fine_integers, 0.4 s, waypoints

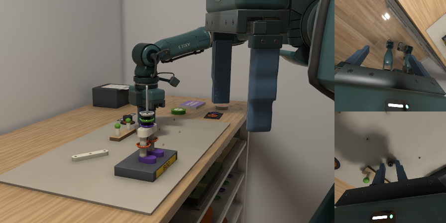R 397 -424 878, 1 0 -100, -50 87 -1, 28. L 348 182 1084, 0 0 -100, 0 -100 0, 110. Base. Camera 471 535 1165, -13 -96 -24, -99 14 0
39653,-42406,87822,-8090,30274,-56,2834,34817,18153,108439,-31416,-2,2,11000,0,0,0

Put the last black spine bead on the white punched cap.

39649,-42405,87461,-8079,30256,-58,934,34808,18163,108441,-31416,-4,1,11000,-3,1,0
